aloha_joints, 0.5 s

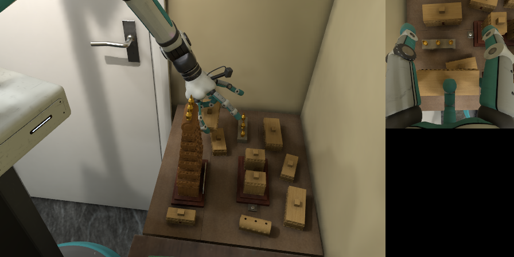R joints -71 58 88 122 -28 71, 361 582 104, 47 13 -87, -53 -75 -39, 116, tips 0 -101 142, 93 -30 143, 44 61 146, 12 -17 93, -79 -27 145. Torso joints 781. Base. Camera 623 -163 753, -31 67 -67, 91 42 0
[-1.246, 1.014, 1.543, 2.134, -0.493, 1.235, 0.73, 0.000, -0.101, 0.142, 0.093, -0.030, 0.143, 0.044, 0.061, 0.146, 0.012, -0.017, 0.093, -0.079, -0.027, 0.145, 0.781, 0.000, 0.000, 0.000]

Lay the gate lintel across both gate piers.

[-1.005, 0.924, 1.629, 2.121, -0.379, 1.026, 0.64, 0.000, -0.101, 0.142, 0.093, -0.030, 0.142, 0.033, 0.051, 0.148, 0.012, -0.017, 0.093, -0.068, -0.021, 0.147, 0.781, 0.000, 0.000, 0.000]
